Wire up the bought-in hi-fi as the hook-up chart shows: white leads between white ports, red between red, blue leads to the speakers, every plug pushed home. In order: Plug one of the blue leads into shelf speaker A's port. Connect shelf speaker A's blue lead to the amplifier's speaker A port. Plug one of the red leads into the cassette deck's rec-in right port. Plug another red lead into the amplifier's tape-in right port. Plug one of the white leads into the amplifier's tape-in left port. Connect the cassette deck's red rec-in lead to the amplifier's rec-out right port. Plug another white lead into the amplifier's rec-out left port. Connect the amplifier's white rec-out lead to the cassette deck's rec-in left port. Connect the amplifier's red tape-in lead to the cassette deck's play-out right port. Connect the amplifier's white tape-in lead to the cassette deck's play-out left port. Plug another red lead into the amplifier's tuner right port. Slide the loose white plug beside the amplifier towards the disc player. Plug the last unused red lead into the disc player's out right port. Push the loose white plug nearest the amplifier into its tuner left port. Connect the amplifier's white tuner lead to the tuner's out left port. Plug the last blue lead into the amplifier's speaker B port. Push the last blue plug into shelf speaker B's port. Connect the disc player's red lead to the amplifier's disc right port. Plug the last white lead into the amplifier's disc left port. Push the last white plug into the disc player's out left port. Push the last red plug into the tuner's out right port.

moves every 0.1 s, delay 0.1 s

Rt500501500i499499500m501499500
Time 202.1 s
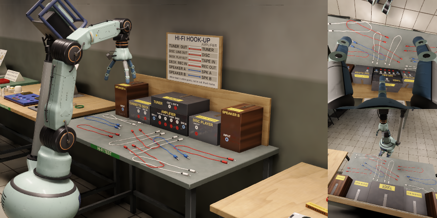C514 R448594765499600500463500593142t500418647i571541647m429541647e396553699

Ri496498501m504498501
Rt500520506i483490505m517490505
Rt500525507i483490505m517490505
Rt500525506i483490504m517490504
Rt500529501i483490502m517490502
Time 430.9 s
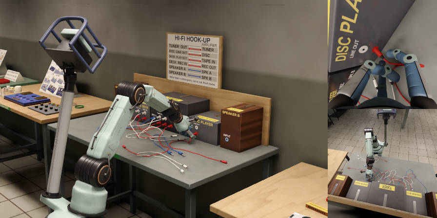C514 R537680810552571548448571452028t500528601i517510647m483509646e462601713

R493491494500501500500
R485483492499502500500
R476478494499505501500
R466480508498512503500
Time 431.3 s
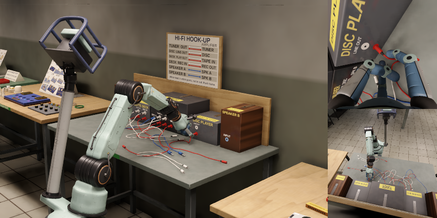C514 R532674808553571547447570453028t500528602i517510647m483509646e457596708

R458487523496518505500
R455497533495521507500
R456504534496522507500
R462511529497519506500
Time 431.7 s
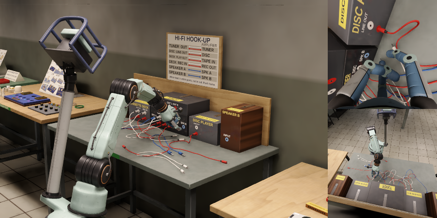C514 R514670817556578528430563466028t500528602i517509647m483509646e452603722

R469515522498514505500
R480513515499509503500
R489509509500506502500
R495504504
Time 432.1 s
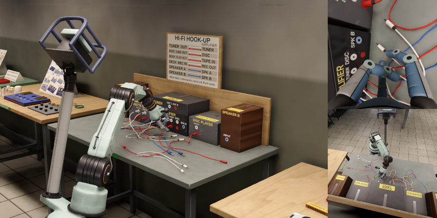C514 R503675825556582515421558478028t500528602i517509647m483509646e449612733

hold
hold
hold
R504503501
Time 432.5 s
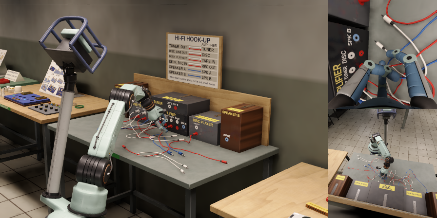C514 R502676826556582514421557480028t500528602i517509647m483509646e449612733

R508507502500499500500
R514512503500498500500
R518516504
R514517503500499500500
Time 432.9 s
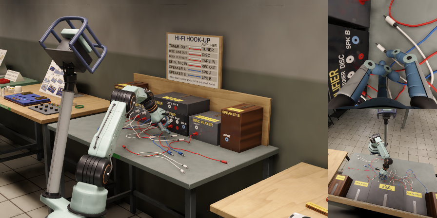C514 R508681827555582515421557478028t500528602i517509647m483509646e452615735

R508516502
R504512501
R502509501
R500506500m500501500
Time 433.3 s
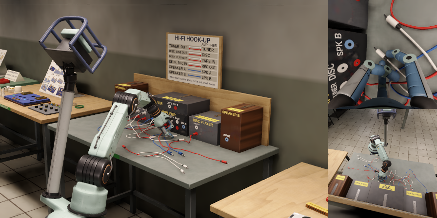C514 R510686828555582516421557478026t500528602i516507646m484508646e453617736

Ri501504501m499503501
Ri502507502m499506502
Ri502510503m498509503
Ri490501500m510501500
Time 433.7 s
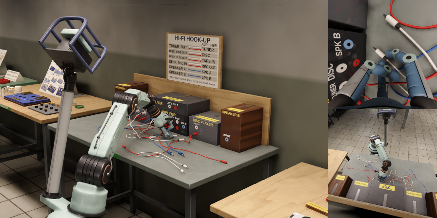C514 R510686828555582516421558478026t500528602i516507646m484508646e453617736

Ri485495494m514495494
Ri486495494
Ri495499497m505499497
Ri497502499m504503499
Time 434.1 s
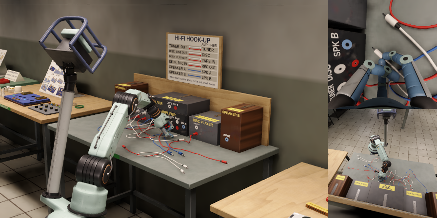C514 R510687828555582516421557478015t500528602i508504644m491504643e453618736

Rm504503500
Rt500500499i497502500
hold
hold
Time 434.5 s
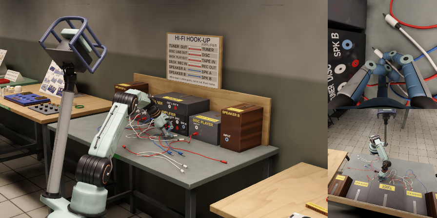C514 R510686828555582516421557478016t500528601i509504644m491504644e453617736

hold
R500497500
R500493500
R500490500
R500490500t500500501i494499497m506499497
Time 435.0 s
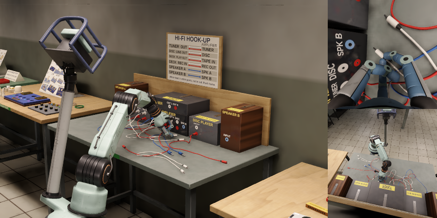C514 R510684828555582515421557478017t500528601i509506645m491507645e453617736

R500493500i492498496m508498496
Ri490497496m510497496
Rt500500498i489497496m510497496
Rm511497496
